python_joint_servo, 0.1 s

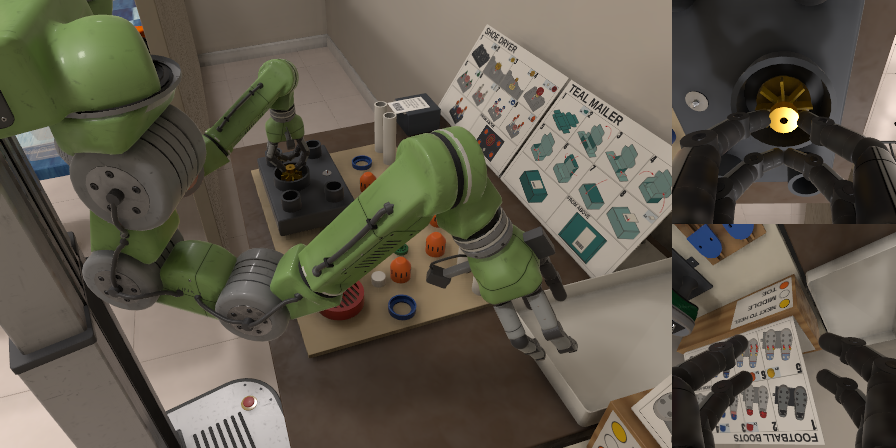R joints 39 -21 84 78 130 135 40, 448 -490 339, 44 -36 -82, 62 78 -1, 60, tips 18 -38 147, 18 38 147, -18 38 147, -18 -38 147. L joints 15 -21 59 78 48 -143 23, 442 328 116, 4 16 -99, -97 26 0, 19, tips 18 17 147, 18 -18 146, -18 -6 143, -18 6 143. Torso joints 699. Base. Camera 64 -731 839, 33 69 -65, 88 -47 -6
right.servo_j([0.673, -0.371, 1.463, 1.363, 2.264, 2.348, 0.695])
right.gripper.move(0.060)
right.move_thumb(0.018, -0.038, 0.147)
right.move_index(0.018, 0.038, 0.147)
right.move_middle(-0.018, 0.038, 0.147)
right.move_ring(-0.018, -0.038, 0.147)
left.servo_j([0.255, -0.366, 1.022, 1.356, 0.834, -2.502, 0.409])
left.gripper.move(0.019)
left.move_thumb(0.018, 0.017, 0.147)
left.move_index(0.018, -0.018, 0.146)
left.move_middle(-0.018, -0.006, 0.143)
left.move_ring(-0.018, 0.006, 0.143)
torso.move(0.699)
base.move(0.000, 0.000, 0.000)

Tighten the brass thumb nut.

right.servo_j([0.674, -0.372, 1.463, 1.364, 2.265, 2.348, 0.695])
left.servo_j([0.277, -0.337, 0.924, 1.461, 0.878, -2.471, -0.118])
left.gripper.move(0.004)
left.move_thumb(0.018, 0.006, 0.143)
left.move_index(0.018, -0.002, 0.140)
left.move_middle(-0.018, -0.003, 0.141)
left.move_ring(-0.018, 0.003, 0.141)
